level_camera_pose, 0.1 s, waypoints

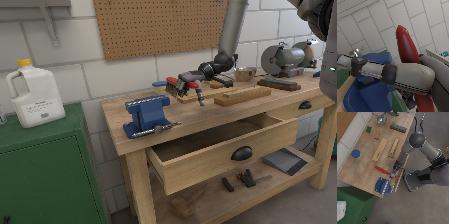R 21 181 636, -55 83 4, -77 -49 -41, 17, tips 86 -1 73, 17 30 59, 5 27 62, -6 18 62. Camera 1176, -3 34 94, 100 10 0
R505545409445583504423451459017t500500500i500500500m500500500r500500500

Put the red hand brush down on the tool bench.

R508557425445583502425451454018i500501498m500501498r500499498
